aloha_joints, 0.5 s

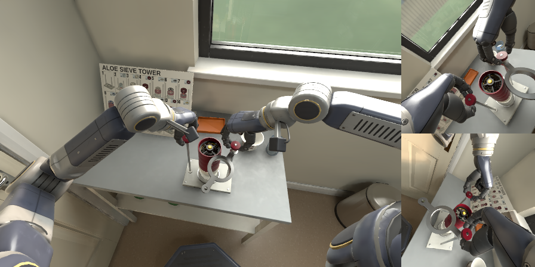R joints 66 94 -92 119 97 -49 -7, 400 -139 244, 0 0 -100, 53 85 0, 24, tips 15 27 124, 24 66 126, 6 67 126, -10 41 66, -21 39 60. L joints 26 60 -67 112 46 -89 31, 441 8 243, 0 0 -100, -80 60 0, 25, tips 15 -27 124, 24 -68 125, 6 -67 124, -10 -40 66, -21 -39 59. Torso joints 609. Base. Head -5 52. Camera 108 -7 684, 62 -5 -78, -9 -100 0
[0.453, 1.054, -1.167, 1.955, 0.808, -1.553, 0.541, 0.26, 0.015, -0.027, 0.124, 0.024, -0.068, 0.125, 0.006, -0.067, 0.124, -0.010, -0.040, 0.066, -0.021, -0.039, 0.059, 1.154, 1.647, -1.606, 2.071, 1.694, -0.860, -0.122, 0.26, 0.015, 0.027, 0.124, 0.024, 0.066, 0.126, 0.006, 0.067, 0.126, -0.010, 0.041, 0.066, -0.021, 0.039, 0.060, 0.609, 0.000, 0.000, 0.000, -0.089, 0.900]

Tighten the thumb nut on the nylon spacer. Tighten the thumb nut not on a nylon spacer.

[0.498, 1.060, -1.137, 1.884, 1.015, -1.464, 0.190, 0.06, 0.021, -0.076, 0.097, 0.020, -0.040, 0.115, 0.005, -0.042, 0.113, -0.010, -0.040, 0.062, -0.020, -0.039, 0.055, 1.140, 1.726, -1.645, 2.174, 1.417, -0.813, 0.411, 0.04, 0.022, 0.076, 0.096, 0.021, 0.042, 0.115, 0.005, 0.041, 0.113, -0.010, 0.040, 0.061, -0.020, 0.039, 0.054, 0.609, 0.000, 0.000, 0.000, -0.089, 0.900]
